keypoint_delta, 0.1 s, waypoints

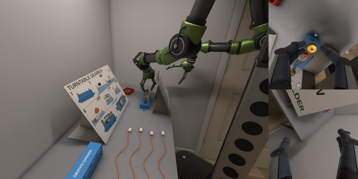R 311 271 921, -63 71 31, -63 -71 32, 126, tips 0 -75 146, 12 74 147, -12 74 147. L 107 362 855, 0 100 -1, 95 1 31, 41, tips 0 29 145, 12 -28 147, -12 -30 146. Base. Camera 443, 0 39 92, 100 -1 0

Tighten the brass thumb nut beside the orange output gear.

R499500499501500501502500502t500500500 L499497499497499500505499503t500500500i500500500m500502501 B500500500
